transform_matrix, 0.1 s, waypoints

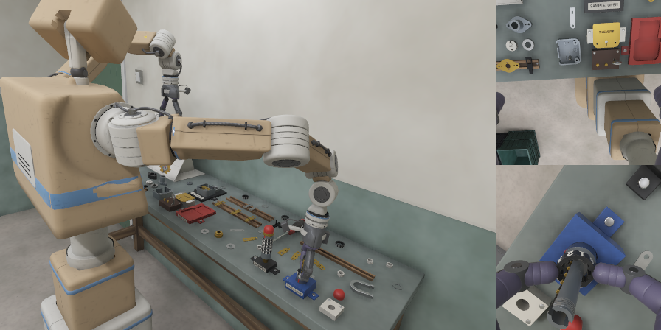R 369 -495 45, -17 0 -99, 79 60 -14, 26, tips 0 -24 130, 0 19 131. L 399 204 327, 0 0 -100, 0 -100 0, 126, tips 0 75 146, 0 -74 147. Base. Camera -239 -834 569, 69 65 -32, 70 -71 7
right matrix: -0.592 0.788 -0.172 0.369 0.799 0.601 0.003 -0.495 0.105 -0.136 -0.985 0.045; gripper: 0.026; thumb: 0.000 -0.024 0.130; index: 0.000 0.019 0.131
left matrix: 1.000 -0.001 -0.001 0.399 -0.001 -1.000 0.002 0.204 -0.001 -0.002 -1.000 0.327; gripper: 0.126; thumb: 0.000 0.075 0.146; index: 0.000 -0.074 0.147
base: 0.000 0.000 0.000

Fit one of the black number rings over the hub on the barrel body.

right matrix: -0.592 0.789 -0.165 0.368 0.800 0.601 0.003 -0.495 0.102 -0.130 -0.986 0.044; gripper: 0.011; thumb: 0.000 -0.020 0.128; index: 0.000 0.014 0.129
left matrix: 1.000 0.000 -0.002 0.400 0.000 -1.000 0.000 0.204 -0.002 0.000 -1.000 0.327
base: 0.000 -0.001 0.000
